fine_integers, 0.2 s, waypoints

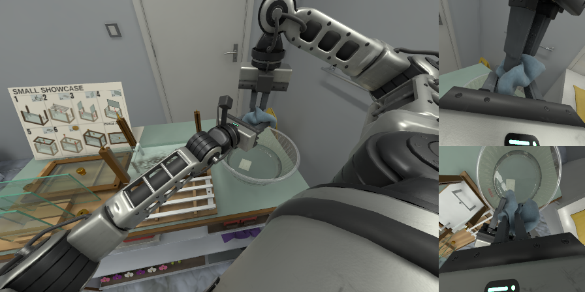R 319 -367 285, 0 0 -100, -74 -67 0, 13. L 321 -382 252, 9 -99 -12, -100 -9 0, 46. Base. Head -40 44. Camera 103 -53 507, 56 -46 -69, -64 -77 0
31939,-36724,28530,-28688,12713,30,1262,32110,-38211,25182,13627,-12516,12124,4639,0,0,0,-6960,7613

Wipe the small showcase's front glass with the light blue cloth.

31941,-36724,28430,-30651,6739,41,708,32110,-38211,25082,13627,-12516,12125,8639,7,1,4,-6959,7610
